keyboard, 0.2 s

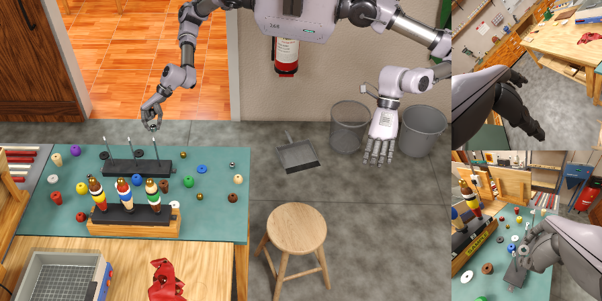R -344 1248 1292, 6 86 -50, -100 8 2, 10, tips 15 30 124, 22 63 125, 5 45 63, -12 43 55, -28 40 51. L 402 1048 958, 0 100 0, 34 0 94, 96, tips 15 12 123, 26 -105 124, 5 -106 125, -16 -106 122, -40 -102 103. Base. Camera 1482, -3 73 68, 100 5 0

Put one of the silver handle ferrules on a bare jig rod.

R> a1 f2 s15 x10
